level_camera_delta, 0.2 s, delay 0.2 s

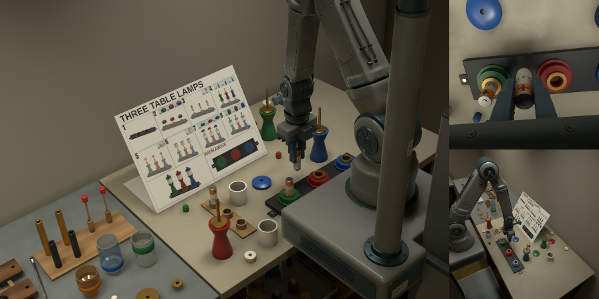R 130 1000 1370, 0 100 0, 79 0 62, 20. Base. Camera 1899, -4 57 82, 100 7 0

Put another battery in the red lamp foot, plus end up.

R557514512500500500490 B500500500
